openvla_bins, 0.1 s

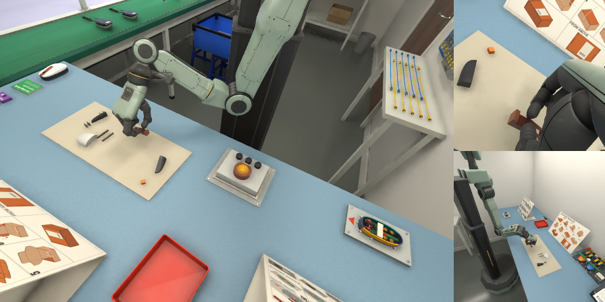R -304 -72 748, -5 61 79, -51 66 -54, 3, tips 23 40 129, 25 70 131, 8 54 78, -13 50 69. Base. Camera 621, 11 -64 -76

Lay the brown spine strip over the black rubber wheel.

141 141 118 132 130 127 0 128 128 128 128 128 128 128 128 128 128 128 128 128 128 128
